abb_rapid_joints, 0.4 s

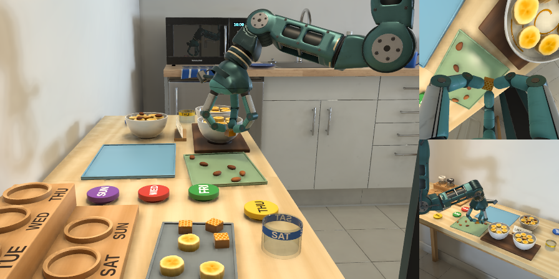R joints 18 -11 117 28 -77 134, 362 -39 889, 0 0 -100, -88 -47 0, 20, tips 0 -19 136, 15 9 136, -16 9 136. Torso joints 790. Base. Camera 248 832 1109, 18 -95 -26, -98 -18 0
MoveAbsJ [18.3,-10.9,116.5,28.4,-77.0,134.5], vmax, fine, tool0;
g_MoveTo 20.0;
Set_thumb [0.0,-18.6,136.1];
Set_index [15.4,8.9,136.0];
Set_middle [-16.0,9.2,136.0];
Set_torso [790.2];
Set_base [0.0,0.0,0.0];

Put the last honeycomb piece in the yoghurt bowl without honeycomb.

MoveAbsJ [28.1,-2.3,116.7,22.4,-81.4,146.8], vmax, fine, tool0;
g_MoveTo 4.9;
Set_thumb [0.0,-16.6,135.1];
Set_index [12.4,6.9,134.9];
Set_middle [-13.0,7.2,133.9];
